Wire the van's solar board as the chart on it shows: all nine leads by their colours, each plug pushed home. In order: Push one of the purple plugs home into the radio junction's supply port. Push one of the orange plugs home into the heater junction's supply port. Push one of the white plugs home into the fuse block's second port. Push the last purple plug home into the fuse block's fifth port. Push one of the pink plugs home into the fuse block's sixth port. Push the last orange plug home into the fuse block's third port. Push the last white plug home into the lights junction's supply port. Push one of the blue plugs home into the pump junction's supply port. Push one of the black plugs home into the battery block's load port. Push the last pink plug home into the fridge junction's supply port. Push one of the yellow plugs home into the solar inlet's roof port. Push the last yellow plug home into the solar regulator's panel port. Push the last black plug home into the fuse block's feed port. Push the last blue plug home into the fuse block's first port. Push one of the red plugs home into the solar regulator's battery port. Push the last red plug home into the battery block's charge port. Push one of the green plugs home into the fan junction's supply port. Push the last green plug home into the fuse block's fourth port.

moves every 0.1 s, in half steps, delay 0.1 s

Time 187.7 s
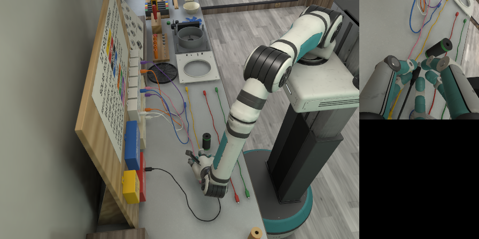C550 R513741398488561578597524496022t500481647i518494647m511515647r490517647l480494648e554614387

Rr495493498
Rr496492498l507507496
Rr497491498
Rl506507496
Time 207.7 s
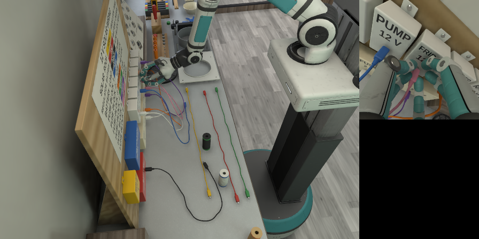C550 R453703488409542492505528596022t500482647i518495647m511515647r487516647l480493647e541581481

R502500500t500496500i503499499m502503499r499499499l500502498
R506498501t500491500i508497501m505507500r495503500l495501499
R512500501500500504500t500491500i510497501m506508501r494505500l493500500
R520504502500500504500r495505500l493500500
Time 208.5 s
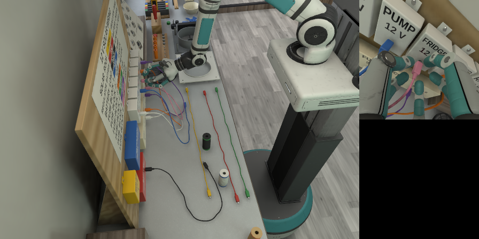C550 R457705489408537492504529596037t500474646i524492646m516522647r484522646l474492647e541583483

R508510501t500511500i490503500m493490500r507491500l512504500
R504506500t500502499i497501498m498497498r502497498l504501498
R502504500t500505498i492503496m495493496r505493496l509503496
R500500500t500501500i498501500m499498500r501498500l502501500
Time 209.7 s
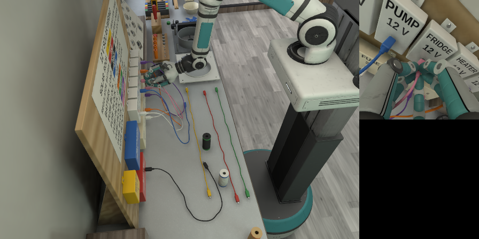C550 R456707488407535492503529596010t500486646i511496645m506511646r492511645l488496646e539587484

R482496500i492503495m495491494r506493495l511503494
R488496501t500507497i491503495
R494498501
R498498502t500505497i493502496m496492495r505494496l509502495
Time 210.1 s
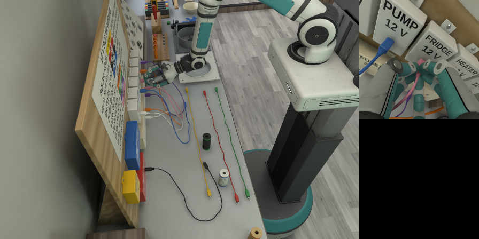C550 R455707488407535492503529596009t500487645i511497644m506511645r493510645l488497645e539587483

R502498500t500496499i503499499m502500498r499502499l499499499
R504498500t500486500i514495501m509510500r492511501l487495501
R506498501t500483501i518494502m511514501r489515502l482494502
R512492501500500500500i516495502m510514502r490514502l483494502
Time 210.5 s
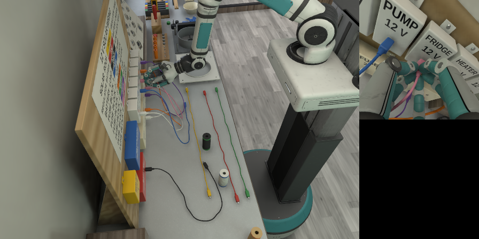C550 R455707488406534492503529596015t500482645i514496644m509512644r491512644l486496644e538587484

R516482501500500496500m506508501l490497501
R520470502501500492500i504499501m502503501r498503501
R524458502501500490500l499500500
R520460502501500492500
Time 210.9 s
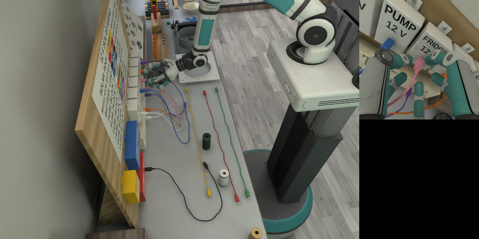C550 R458704489408537492504529596046t500469646i529491646m518525646r482525646l470490646e541582483

R512478501
hold
hold
hold
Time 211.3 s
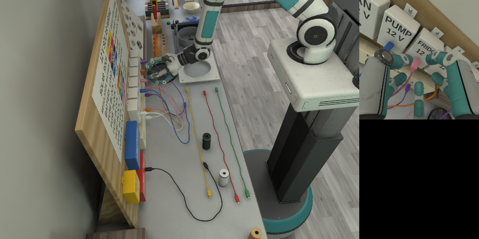C550 R461698489409541492505528596046t500469646i530491647m518525647r482525647l470490646e545576482

R525484488500488498500
R548470476500476496500
R557472461500470496500
R555486442500466496500
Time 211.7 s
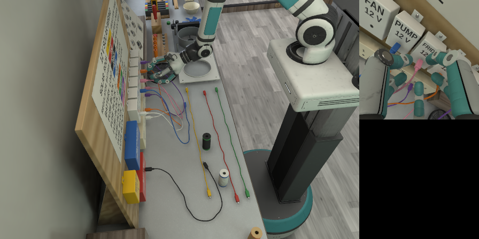C550 R465696486411542485497528596046t500469646i530491647m518525647r482525647l470490646e549572483

R548502428502464496500
R543512419502462494500
R539518417501462494500
R537522419500462496500
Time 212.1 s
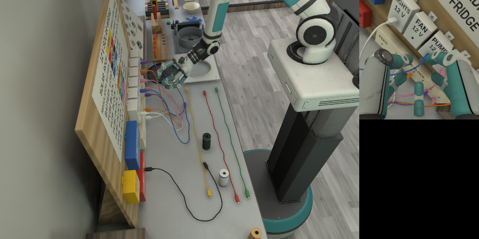C550 R476696471419546463473527592046t500469646i530491647m518525647r482525647l470490646e551569483

R535524423502462496500
R532526426502464496500
R530528428502464496500
R528528430502462496500
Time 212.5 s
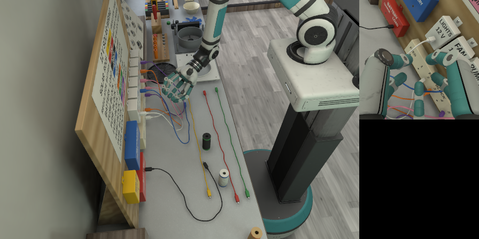C550 R484701453434549443449527582046t500469646i530491647m518525647r482525647l470490646e547572480

R528528434504464498500
R527530436504464498500
R525532438502464496500
R525534440502464496500
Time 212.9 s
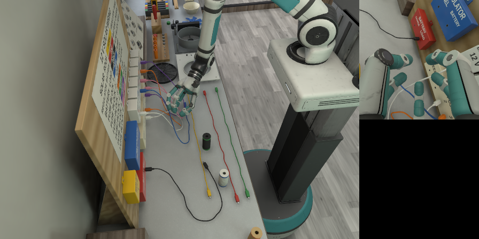C550 R490708437453552429429526565046t500469646i530491647m518525647r482525647l470490646e542577475

R525534442504464498500
R525534442504464500500
R525536442504464498500
R525536442504464498500
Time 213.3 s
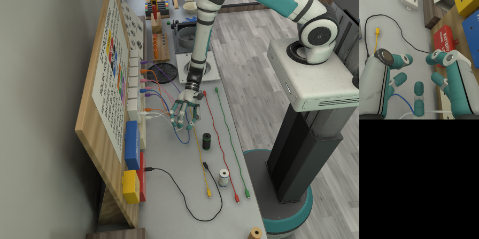C550 R496717423475555420414526544046t500469646i530491647m518525647r482525647l470490646e536584469

R525538444504464500500
R525542446504464500500
R525544446504464498500
R522546448504464500500
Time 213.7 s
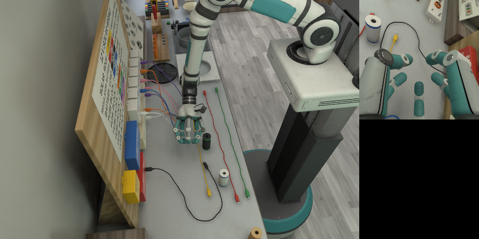C550 R502726410499557418405525519046t500469646i530491647m518525647r482525647l470490646e531592460

R522550450504464500500
R522552454504466500500
R517552459502468502500
R515552465502470502500
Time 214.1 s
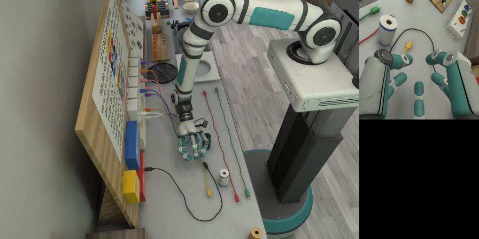C550 R507738399521560423403525493046t500469646i530491647m518525647r482525647l470490646e527603449

R512546475502476500500
R507536483502482500500
R505518492
R504502500500498502500
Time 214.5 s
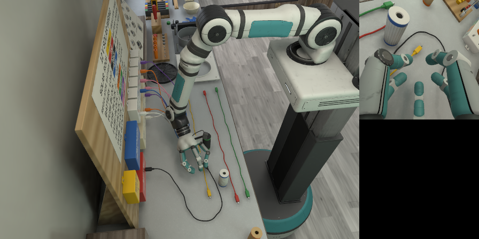C550 R510748392535561429406525475046t500469646i530491647m518525647r482525647l470490646e525615442

hold
R502498502500500500500
hold
R502500496
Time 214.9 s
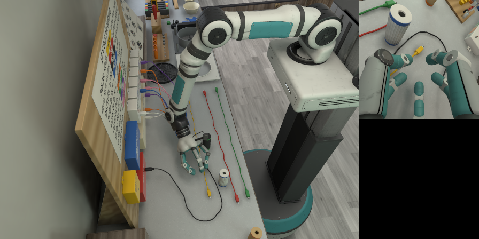C550 R510749392536561430407524474046t500469646i530491647m518525647r482525647l470490646e525616442

R510504477505498492500
R520510454509498485500
R527514440509496483500
R529518436507496485500
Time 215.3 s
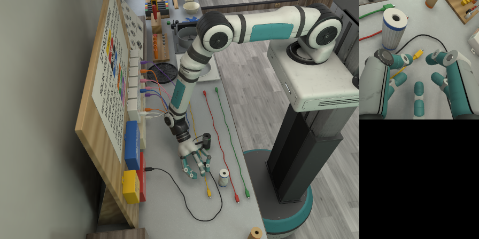C550 R512750387540561432409531474046t500469646i530491647m518525647r482525647l470490646e526618437

R529522442505496490500
R528526452
R521528470
R515528489t500501500i498500500m499498500r501498500l501500500
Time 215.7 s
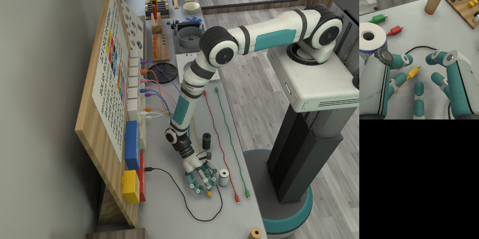C550 R519756373547561436412539473046t500469646i530491647m518525647r482525647l470490646e528624426

R506518499t500504500i495501500m497495500r503496500l504501500
Ri495501500r503496500
R504502502t500504501i495502500m497495500r501497501l504501501
R504502502t500504500i494502499m497495499r501496500l504502500
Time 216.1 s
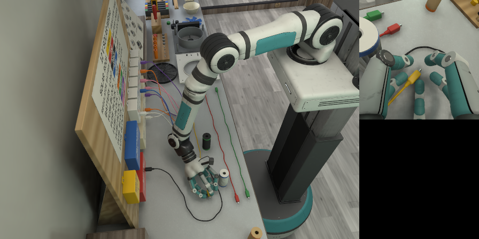C550 R520760372547561436412539473037t500472646i527491647m516522647r486521646l473491646e528628425

R502502502t500505500i494502500m496496500r501496500l505502500
R502502502t500505500i495502500m497496500r499500501l501501500
Rt500505500i495502500m497496500r498501500
Rt500505500i495502500m497495500l500501499
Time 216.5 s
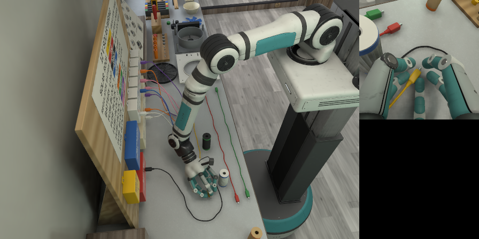C550 R520761372547561436412539473027t500477647i520493647m512517647r489518646l476491647e528628425

Rt500505500i495502500m497496500
Rt500501499i498500499m499499499r499499500l503502499
R502494500t500499500i502499500m501502500r499498502l507503500
R502486500r499497502l508503500
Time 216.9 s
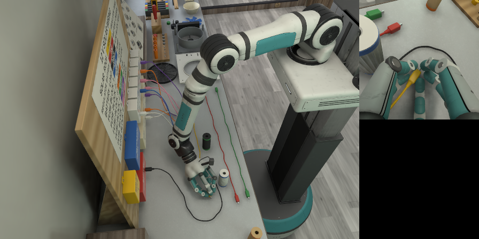C550 R520761372547561436412539473020t500483646i515495647m509513647r489517645l476492647e528628425

R494474501l508504499
R482462500i501500500m501501500r500495499
R474450500496498506500l506504498
R472442500493498513500r499494498l505504498
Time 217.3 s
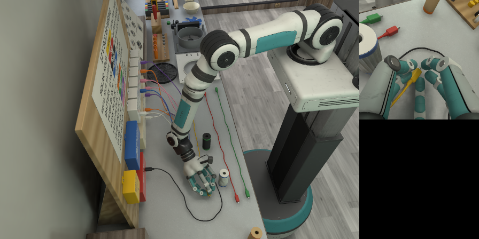C550 R518756372547561436412539473023t500481647i518494647m511515647r489518648l481492648e528624425

R472440498491500517500l505505498
R477440492489500517500r499493498
R488446475493500511500l504506497
R500454454r498492497
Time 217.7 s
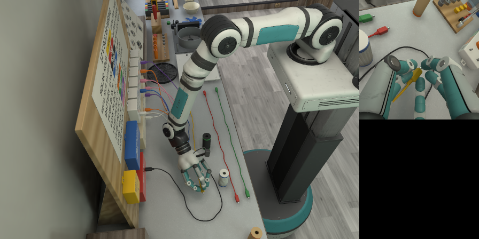C550 R512743370540561432408526470023t500481647i518494647m511515647r490518648l483492648e529613427

R507462442l503507497
R511466441r498492497l503507497
R513464441r498491497
R515466441r497491497l503508497
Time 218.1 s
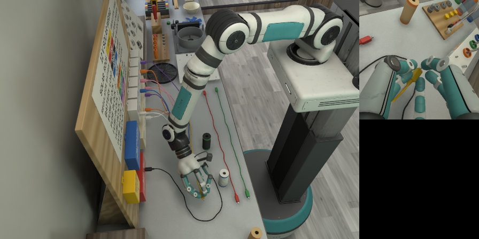C550 R512735358539562432408525470023t500481647i518494647m511515647r490518647l482492647e533606420

R513466439
R513466439r497490497
R513466441l503509497
R513466443
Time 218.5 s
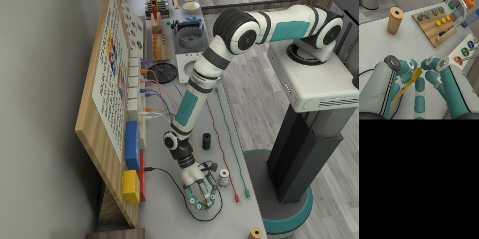C550 R515727344539562432408525470023t500481647i518494647m511515647r489517647l482492647e537601413

R510470451
R507476460r497489496l505509496
R506486480l505510496
hold
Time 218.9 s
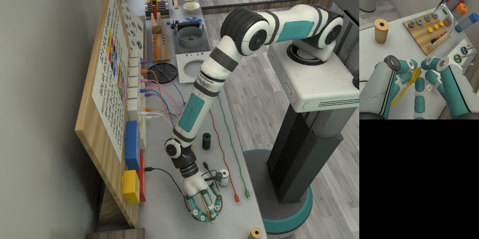C550 R517721332539562432408525470023t500481647i518494647m511515647r489517647l481493647e541599407

R502498502
R502498502r496488496l506510496
hold
R502494502498502500500l506511496
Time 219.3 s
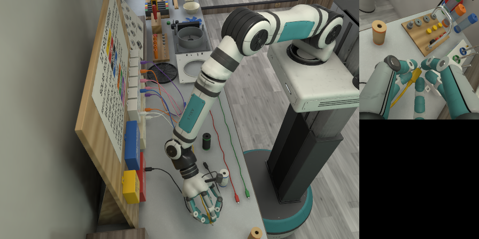C550 R517721332539562432408525470022t500481647i518494647m511515647r489517647l481493647e542599407

R500480504498512500500l507511496
R498464506500524500500r496487496
R495458510500530500500l507511495
R493460511500534502500
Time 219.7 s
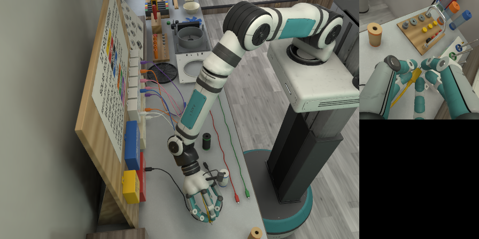C550 R516717332532561428405525479022t500481647i518494647m511515647r489517647l481493647e543593408

R489466513500536502500l508512495
R489472515500536500500r496486496l508512495
R487480517500536500500
R487482517500538500500l508512494
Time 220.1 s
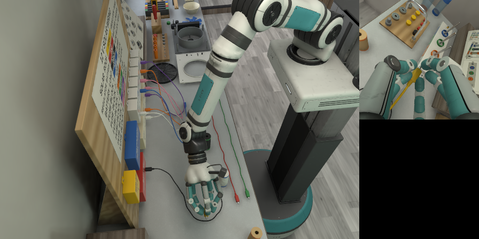C550 R513710334511561422403524505023t500481647i518494647m511515647r489517647l481493647e548582411

R485484517500538500500r496485495
R485486517500536500500l508513494
R485488517500536500500l508513494
R485488517500536500500r496485494
